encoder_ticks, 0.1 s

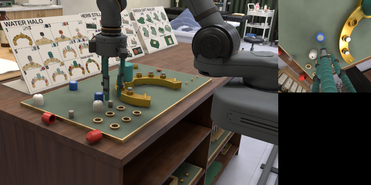R joints -35 31 27 114 -11 45 -24, 523 117 66, 0 0 -100, 28 -96 0, 41. Torso joints 704. Base. Camera -78 850 426, 52 -78 -35, -82 -56 4
1648,2398,2356,3345,1918,2562,1773,41,704,0,0,2048

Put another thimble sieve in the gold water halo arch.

1644,2402,2379,3352,1929,2527,1783,41,704,0,0,2048
